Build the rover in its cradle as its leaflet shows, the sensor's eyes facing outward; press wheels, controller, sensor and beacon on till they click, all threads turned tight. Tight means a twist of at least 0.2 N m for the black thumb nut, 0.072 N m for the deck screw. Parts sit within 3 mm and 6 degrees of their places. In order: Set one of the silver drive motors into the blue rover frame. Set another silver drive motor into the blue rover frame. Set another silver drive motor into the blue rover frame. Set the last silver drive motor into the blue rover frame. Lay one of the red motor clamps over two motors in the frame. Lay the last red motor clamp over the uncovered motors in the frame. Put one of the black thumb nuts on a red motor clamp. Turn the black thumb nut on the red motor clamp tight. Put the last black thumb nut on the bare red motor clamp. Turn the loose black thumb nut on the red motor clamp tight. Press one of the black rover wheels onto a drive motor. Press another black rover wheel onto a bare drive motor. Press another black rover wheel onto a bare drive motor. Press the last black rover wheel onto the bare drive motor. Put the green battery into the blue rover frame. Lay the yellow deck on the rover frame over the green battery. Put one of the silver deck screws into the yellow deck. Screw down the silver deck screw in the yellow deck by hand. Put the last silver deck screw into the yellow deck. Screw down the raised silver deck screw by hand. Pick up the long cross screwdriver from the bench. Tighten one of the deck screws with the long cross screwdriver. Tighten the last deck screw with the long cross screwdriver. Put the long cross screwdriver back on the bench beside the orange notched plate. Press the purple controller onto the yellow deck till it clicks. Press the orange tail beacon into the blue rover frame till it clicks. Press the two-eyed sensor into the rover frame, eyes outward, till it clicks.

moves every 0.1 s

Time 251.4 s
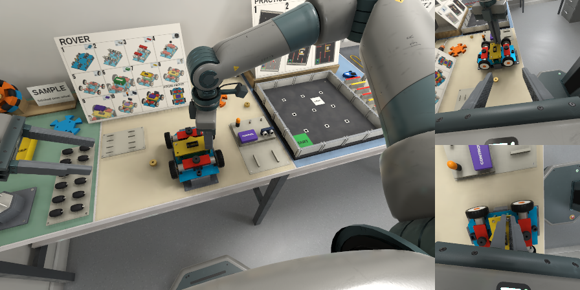C553 R497626345500600500494500400008e577534356 L430597315579557523528500404070e339556223

R501499499500559500500
R501499499500568500500e500499500
R501500499500572500500
R501500499500573500500e499499500
R501500499500574500500
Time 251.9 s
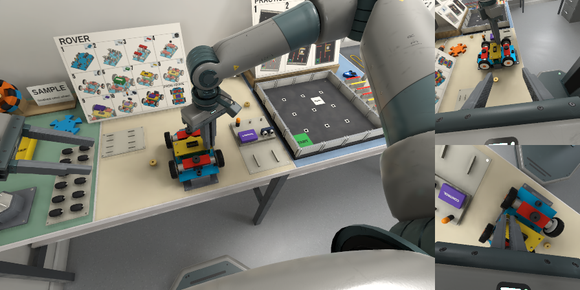C553 R497626345500600500418500443008e577533356 L430597315579557523528500404070e339556223

R501500499500574500500
R501500498500574500500e499498500
R501499498500574500500
R501499498500574500500
R501499498500574500500
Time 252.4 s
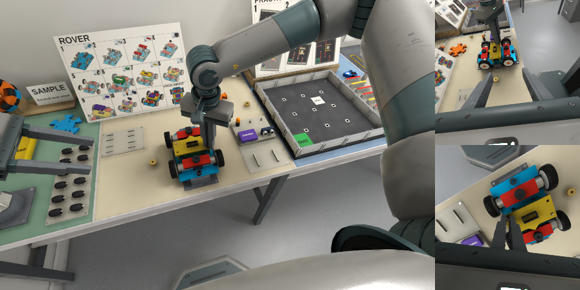C553 R497626345500600500409500542008e577532356 L430597315579557523528500404070e339555223

R501499498500574501500e500500500
R501499498500574501500
R501499499500574501500
R501499499500574500500e498499500
R501499499500574500500
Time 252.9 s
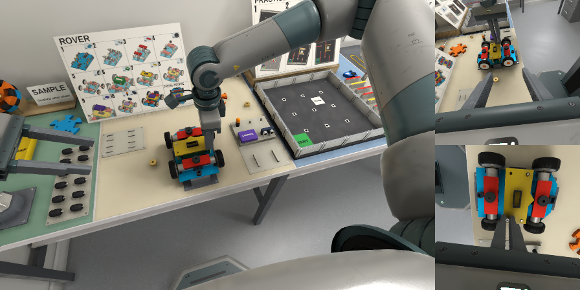C553 R497626345500600500491500600008e577532356 L430597315579557523528500404070e339555223

R501499499500574500500
R501499499500574500500e498499500
R501499499500574501500
R501499499500574501500
R501499499500574500500e500501501
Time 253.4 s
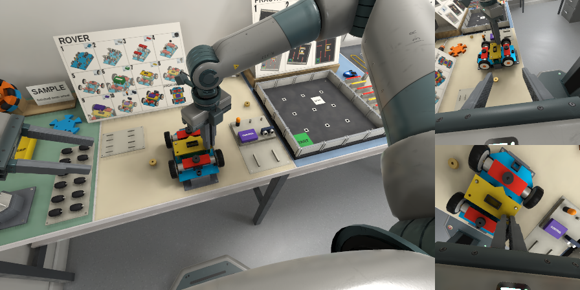C553 R497626345500600500581500559008e577531356 L430596315579557523528500404070e339555223

R501499499500574500500
R501499499500574500500e497497500
R501499499500574500500
R501499499500574500500
R501499499500574500500e499499500
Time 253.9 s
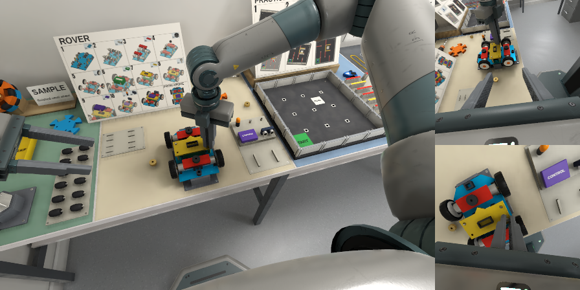C553 R497626345500600500592500460008e576531356 L430597315579557523528500404070e339555223

R501499499500573500500
R501499499500557500500
R501499499500535500500
hold
hold
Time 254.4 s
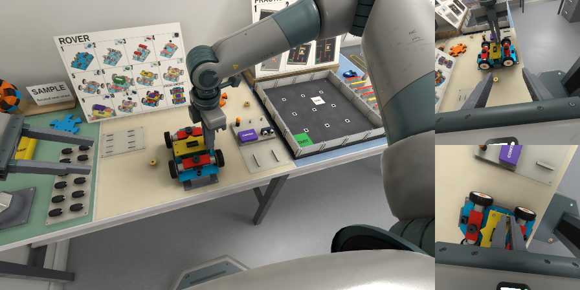C553 R497626345500600500543500410008e576531356 L430597315579557523528500404070e339555223

hold
hold
R501499499500500501510
hold
hold
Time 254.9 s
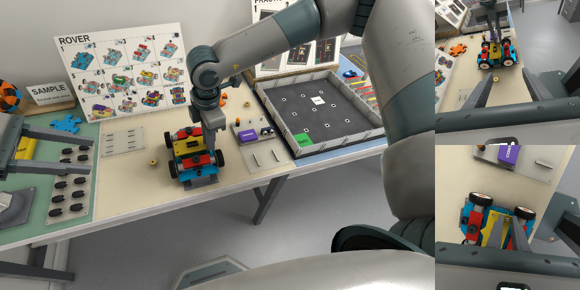C553 R497626345500600500542500409018e577531356 L430597315579557523528500404070e339555223

R501499500500500500500
R501499500500497500500
R501499499500486500500
R501499499500471500500e498498500
R501499499500453500500
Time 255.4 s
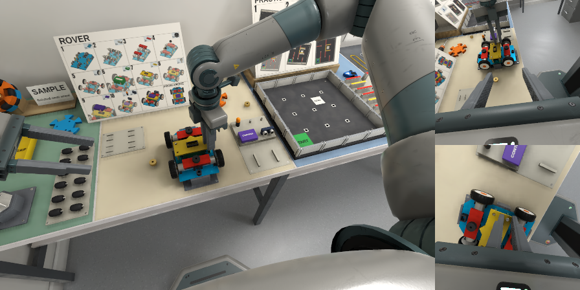C553 R497626345500600500553500415018e577531356 L430597315579557523528500404070e339555223

R501499499500439500500
R501499499500431500500e500503501
R502499499500427500500
R502499500500425500500e499500500
R501500499500425501500
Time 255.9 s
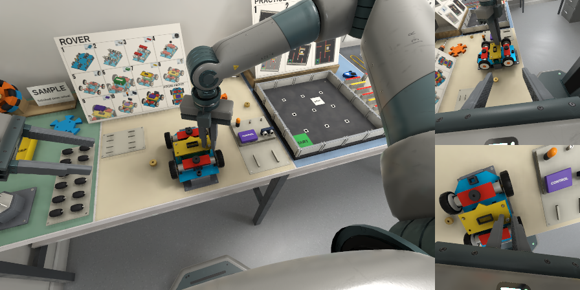C553 R497626345500600500600500492018e577531356 L430597315579557523528500404070e339556223

R501499499500425501500
R501499499500425501500e500502500
R501499500500425500500
R501499500501432500500
R501499499500453500500
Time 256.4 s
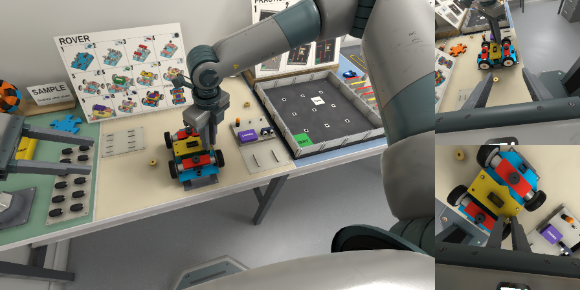C553 R497626345500600500557500582018e577532356 L430597315579557523528500404070e339555223

hold
R501500499500491500500
hold
hold
R501499500500511500489
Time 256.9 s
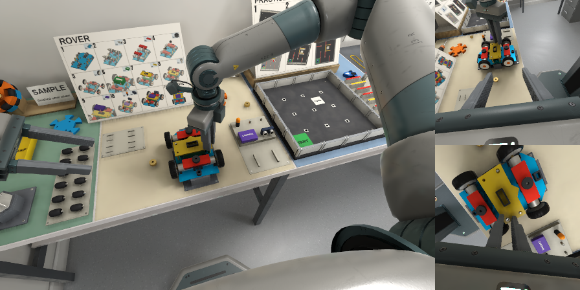C553 R497626345500600500538500593018e577532356 L430597315579557523528500404070e339555223

R501499500500525501500e501499500
R501499499500543501500
R501499499500558500500e499497500
R501499499500567500500
R501499499500571500497
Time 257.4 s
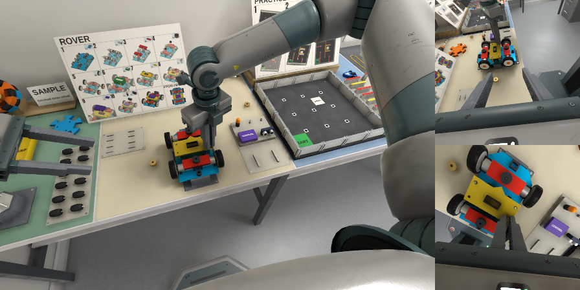C553 R497626345500600500583500556008e577532356 L430597315579557523528500404070e339556223

R501499500500573500500e499499500
R501499500500573500500
R501499500500573500500
R501499500500573500500e499498500
R501499500500573500500
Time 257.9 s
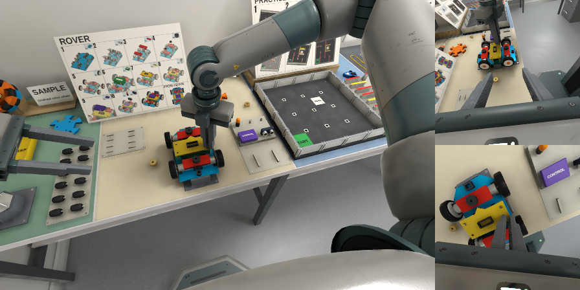C553 R497626345500600500591500459007e577531356 L430597315579557523528500404070e339556223

R501499500500570500500
R501499500500551500500
hold
hold
hold
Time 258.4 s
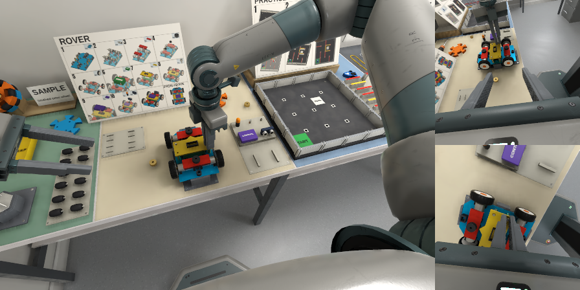C553 R497626345500600500548500412007e577531356 L430597315579557523528500404070e339556223

hold
hold
R501499500500501500511
hold
R501499499
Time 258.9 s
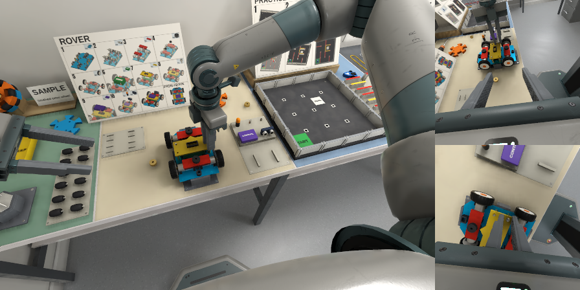C553 R497626345500600500547500412018e577531356 L430597315579557523528500404070e339556223

hold
R501498499500499500500
R501496499500496500500
R501491499500492501500
R501485499501488501500e503490498
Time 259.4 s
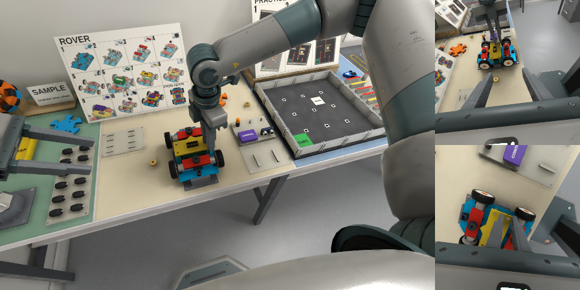C553 R497625345500600500551500414018e577531356 L430597315579557523528500404070e339556223

R504482502501481500500e504487497
R509482507500472500500
R516488514500462500504
R525495523500453500500
R532502530500446500500e533507494
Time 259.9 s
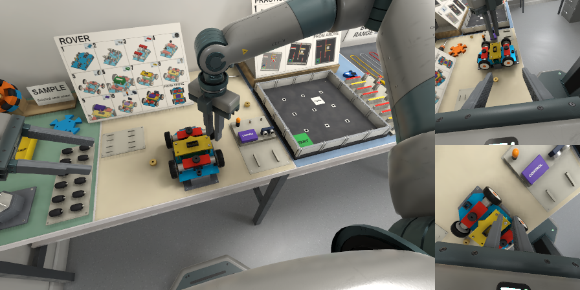C553 R502619350500600500585500447022e582528354 L430597315579557523528500404070e339555223

R535506534500442500500
R537508535501440500500
R537509535501440500500
R537509535501440500500e529512492
R537509535501440500500e525510492
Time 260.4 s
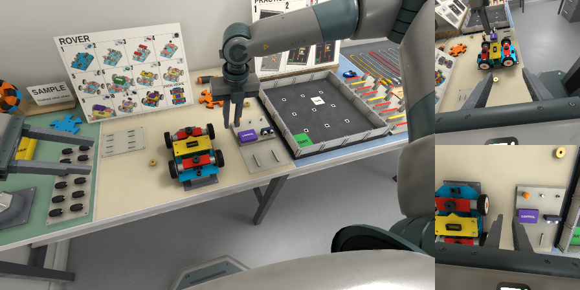C553 R516623365500600500596500527022e596532351 L430597315579557523528500404070e339556223

R536508535501441500500e523508492
R536509534501441500500
R536509534500442500500
R535509533500443500500
R529507527501453500500
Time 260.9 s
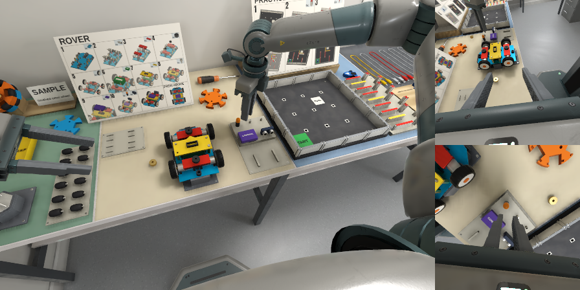C553 R530627379500600499547501588022e606536348 L430597315579557523528500404070e339556223

R521504520501465500500
R513502511501479500500
hold
hold
hold
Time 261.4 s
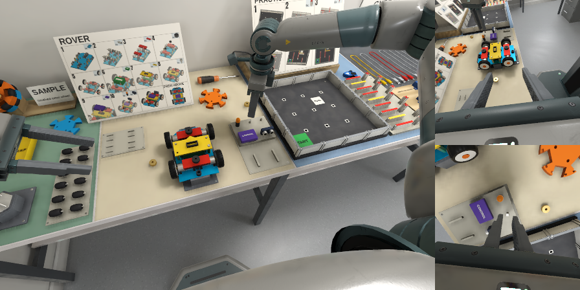C553 R534628383500600500524500597022e608538347 L430597315579557523528500404070e339555223

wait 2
R500502500
R500506500
R500512499
R501517499e495506503
R501520499500499500500
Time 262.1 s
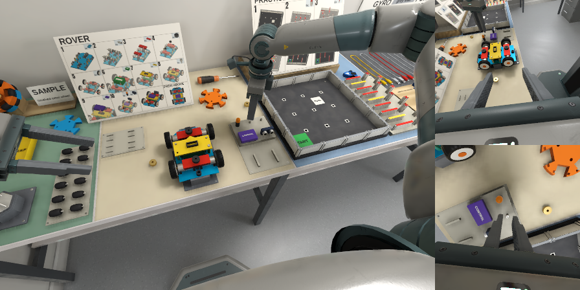C553 R534632383500600500524500597022e608540347 L430597315579557523528500404070e339556223

R501520499
R501516499
R501511499500500500500
hold
hold
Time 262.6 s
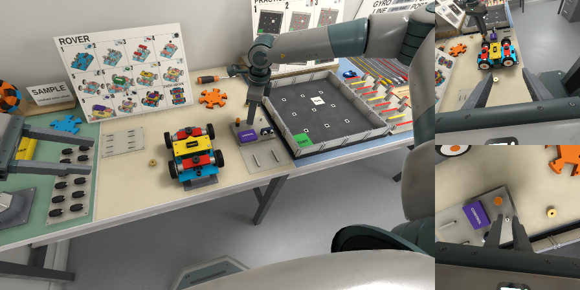C553 R534638383500600500523500597022e607542348 L430597315579557523528500404070e339556223

hold
R500500499500500500478
hold
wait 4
R501498499
R501495499
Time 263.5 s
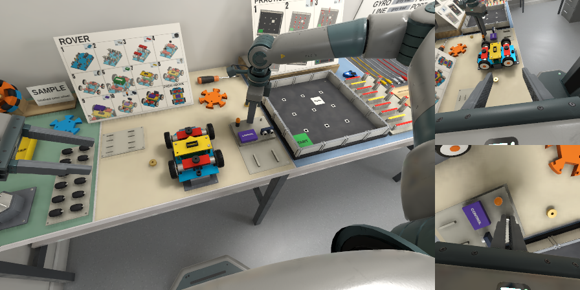C553 R534638383500600500523500597008e607542348 L430597315579557523528500404070e339556223

R501490499
R500485499500499500500
R497480497500494500500
R492476493500487500500
R483474486500472500500
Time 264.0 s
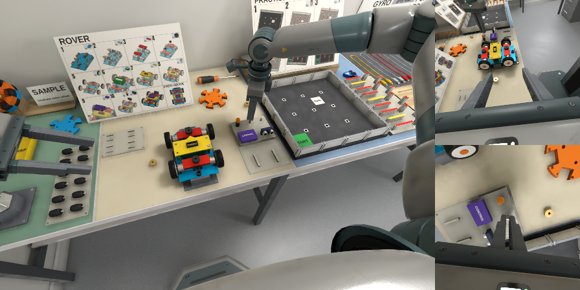C553 R533632382500600500518500598008e607540347 L430597315579557523528500404070e339556223

R474474480500457500500e484486506
R466477474500444500500e479486508
R460481471500437500500
R458485468500433500500
R457487468500431500500
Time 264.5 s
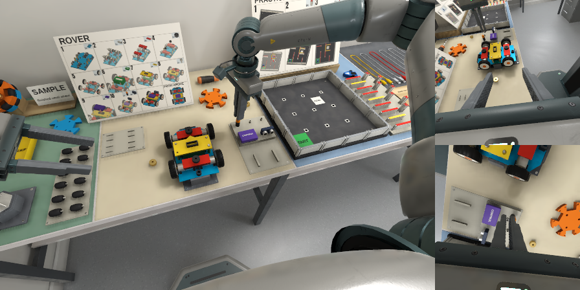C553 R520623373500600500447500585008e599535350 L430597315579557523528500404070e339555223

R458488468500430500500e467494511
R458489468499430500500e464495511
R458490468499430500500e463494510
R458493467499430500500
R457495468500430500500
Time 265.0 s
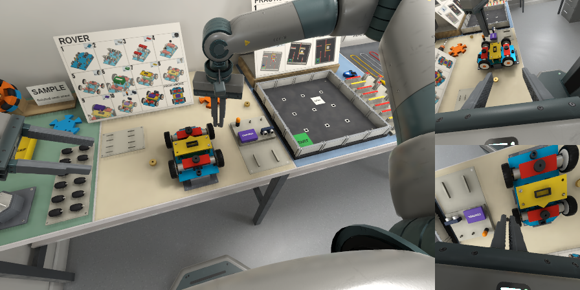C553 R502619360500600500400500502008e585532355 L430597315579557523528500404070e339555223

R458497468500430500500
R458498468500430501500e456502507
R458499468500430501500e456503506
R458499468500430501500e453501504
R459500468500432500500
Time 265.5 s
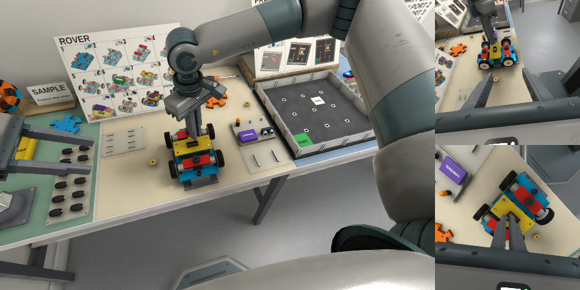C553 R485619347500600500443500418007e567533357 L430597315579557523528500404070e339555223

R463503472500439500500
R470506476500449500500
R480507484500465501500
R489507490500479501500
hold
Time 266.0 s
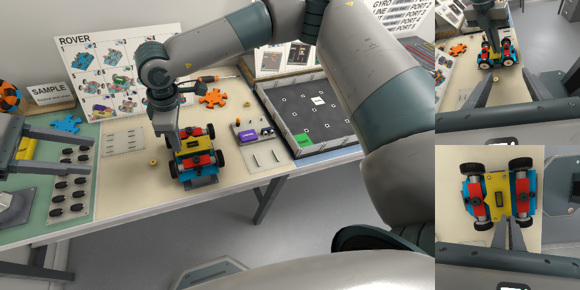C553 R473621338500600500506500400007e554536358 L430597315579557523528500404070e339555223

hold
R501501499500499500500
R501500499
hold
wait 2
R501500500
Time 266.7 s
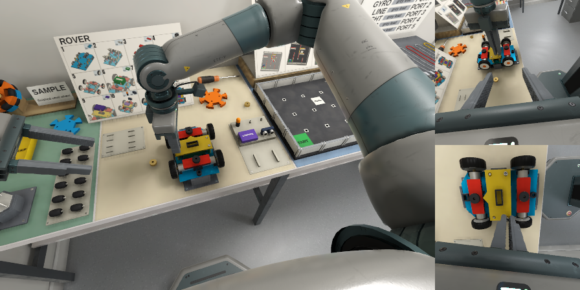C553 R473622338500600500509500400007e553537358 L430597315579557523528500404070e339555223

R501502500
R501505500
R501507499
R501508499
R501507499
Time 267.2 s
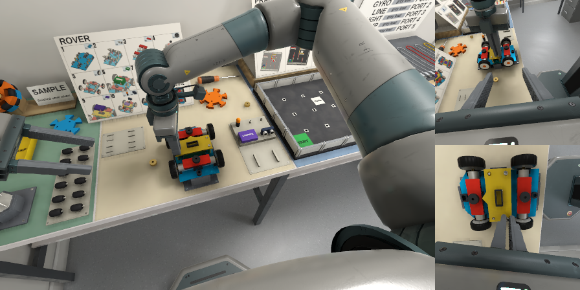C553 R473624338500600500509500400007e553538358 L430597315579557523528500404070e339556223

R501505500
hold
hold
R501501500500512500505
R501501500500525500500
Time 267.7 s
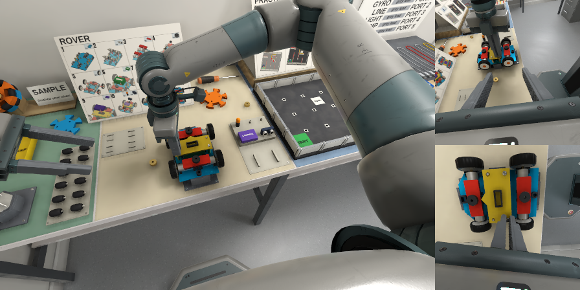C553 R473625338500600500504500400007e553539358 L430597315579557523528500404070e339556223

R501501500500544500500e499499500
R501501500500558500500
R501501500500568500500
R501501500500572500500
R501501500500574500500e500499500
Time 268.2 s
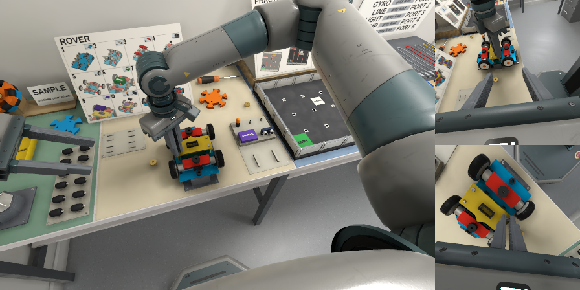C553 R473625338500600500428500430007e553539358 L430597315579557523528500404070e339556224

R501501500500574500500
R501501500500574500500
R501501500500574500500
R501501500500574500500
R501501499501574500500e499498500
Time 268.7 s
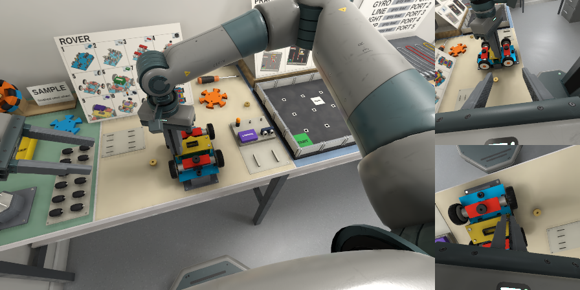C553 R473625338500600499403500525007e553538358 L430597315579557523528500404070e339556224

R501501499501574500500
R501501499501574500500
R501501499500574500500e500499500
R501501499500574500500
R501501499500574500500
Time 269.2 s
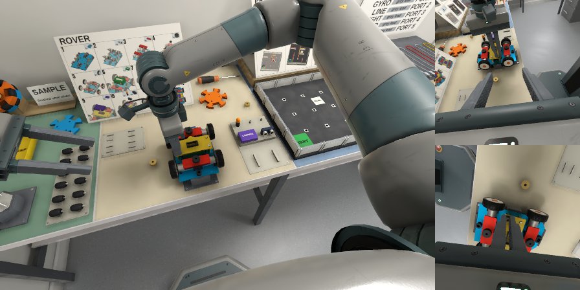C553 R473625338500600500472500596007e553537358 L430597315579557523528500404070e339555223

R501501499500574500500
R501501499500574500500e500498500
R501501499500574500500
R501501500500574500500
R501501500500575500500
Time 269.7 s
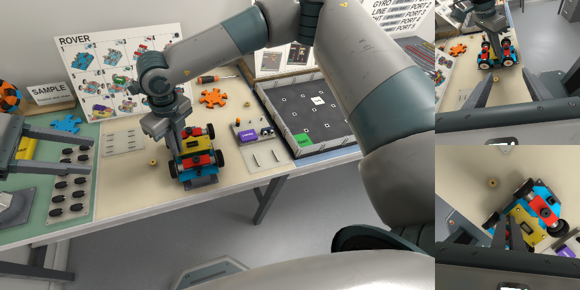C553 R473625338500600500568500573007e553536358 L430597315579557523528500404070e339555224

R501501500500575500500e499499500
R501501500501574500500
R501501500501574500500
R501501500500574500500e496497499
R501501500500574500500
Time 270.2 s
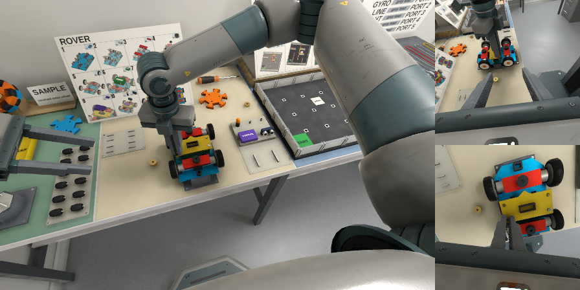C553 R473625338500600500598500479007e552535358 L430597315579557523528500404070e339556224

R501500500500574500500
R501500500500573500500
R501500500500558500500
R501500500500536500500
hold
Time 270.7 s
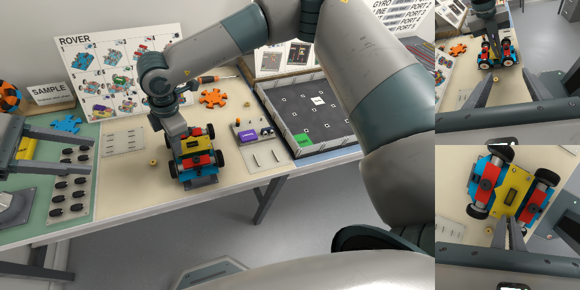C553 R473625338500600500553500415007e552534357 L430597315579557523528500404070e339556224

hold
hold
hold
R501500500500500500511
hold
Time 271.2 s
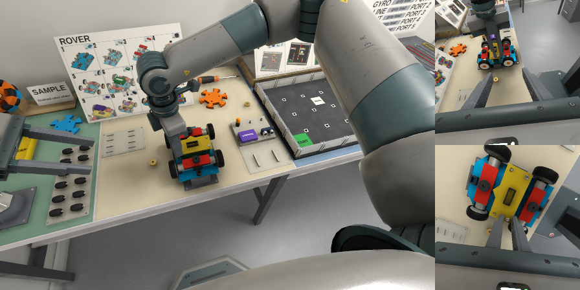C553 R473625338500600500551500414018e552534357 L430597315579557523528500404070e339556223

hold
hold
R501499499500496500500
R501499499500486500500
R501499499500471500500
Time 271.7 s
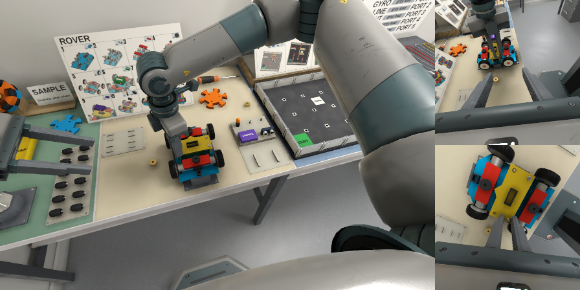C553 R473626338500600500558500418018e552534357 L430597315579557523528500404070e339556223

R501499499500453500500e499501500
R501499499500439501500
R501499499500431501500
R502499499500428501500e500502500
R502499500500426500500
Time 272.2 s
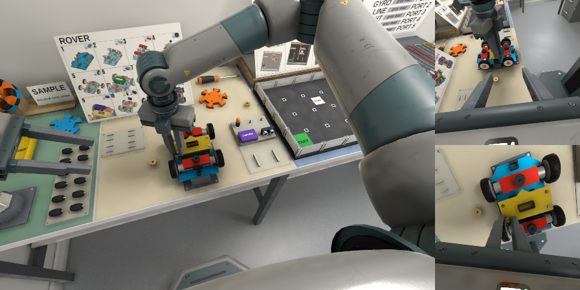C553 R473625338500600500600500492018e552535357 L430597315579557523528500404070e339555223

R501499500500426500500
R501499500500426500500
R501499499500426501500
R501499499500426501500e500502500
R501499499500426501500
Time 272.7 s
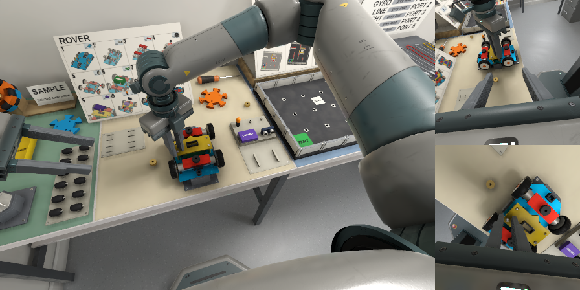C553 R473625338500600500558500582018e553536357 L430597315579557523528500404070e339555223

R501499499500426500500
R501499499500426500500
R501499499500426500500e501504501
R501500499500426500500
R501500499500426501500
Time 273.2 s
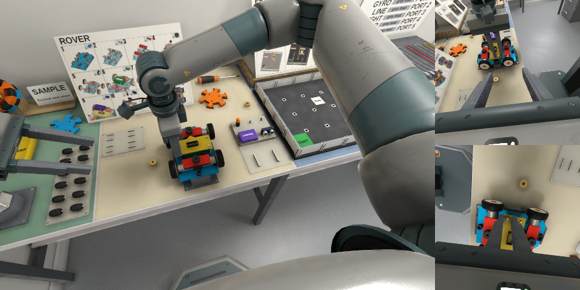C553 R473625338500600500459500591018e553537358 L430597315579557523528500404070e339556223

R501500499500426500500e499501500
R501499500500426500500
R501498500500426500500
R501499500500426500500
R502499499500426500500e499501500
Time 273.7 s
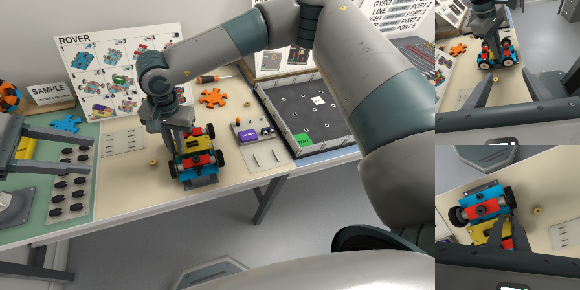C553 R473625338500600500401500510018e553537358 L430596315579557523528500404070e339555223

R501499499500426500500
R501499499500426500500
R501499499500426500500
R501499500500426500500
R501499500500426500500e499501500
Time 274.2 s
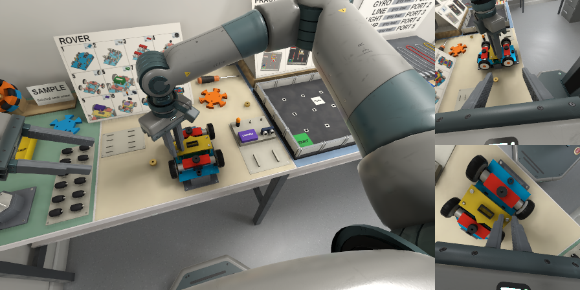C553 R473625338500600500441500419018e553538358 L430597315579557523528500404070e339555223

R501500500500426500500
R501500499500428500500
R501499499500447500500
R502499499500469500500
hold
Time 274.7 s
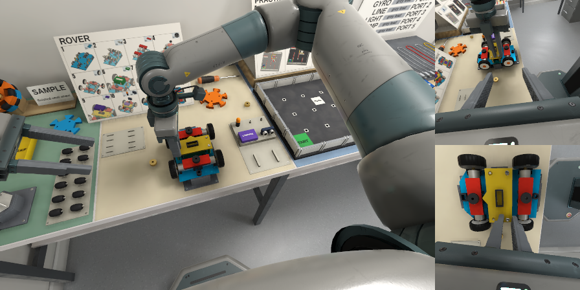C553 R473625338500600500513500401018e553539358 L430597315579557523528500404070e339555223

hold
hold
hold
R501499499500512500488
R501499500500526500500
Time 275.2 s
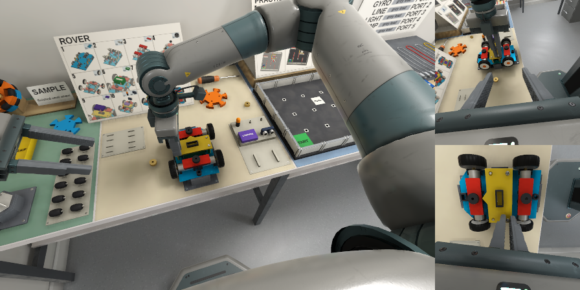C553 R473625338500600500509500400008e553539358 L430597315579557523528500404070e339555223

R501499500500545500500e500498500
R501499500500559501500
R501499500500569500500
R501499500500572500500
R501499500500574500500e500498500
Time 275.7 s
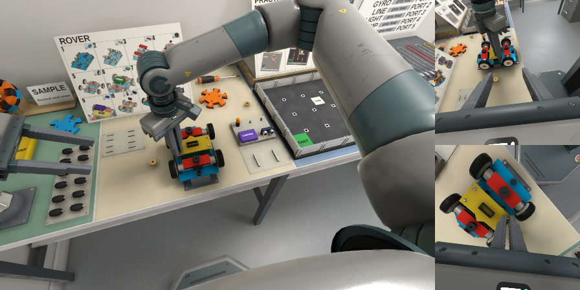C553 R473625338500600499431500427008e553539358 L430597315579557523528500404070e339555223

R501499500500574500500
R501499500500574500500
R501499500500574500500
R501499500500574500500e500499500
R501499500500574500500
